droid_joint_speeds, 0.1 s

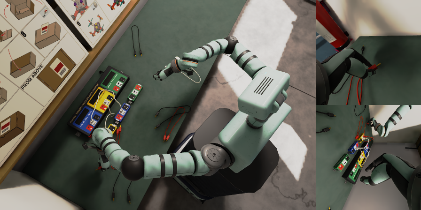R joints 76 36 -53 108 -148 74 141, 520 41 213, 64 0 -77, 0 100 0, 10, tips 12 23 105, 13 56 106, 6 36 62. L joints 93 74 -124 81 -115 101 -23, 414 544 41, 13 30 -94, 95 -32 3, 2, tips 13 -29 105, 13 -50 105, 6 -38 53. Torso joints 260. Base. Camera 161 549 1333, 20 -32 -93, -73 -68 8

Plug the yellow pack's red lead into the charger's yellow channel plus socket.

[0.00, 0.00, 0.00, 0.00, 0.00, 0.00, 0.00, 0.87, 0.000, 0.000, 0.000, 0.000, 0.000, 0.000, 0.000, 0.000, 0.000, 0.09, 0.07, -0.10, 0.32, -0.36, -0.18, 0.06, 1.00, 0.000, 0.000, 0.000, 0.000, 0.000, 0.000, 0.000, 0.000, 0.000, 0.000, 0.000, 0.000, 0.00]
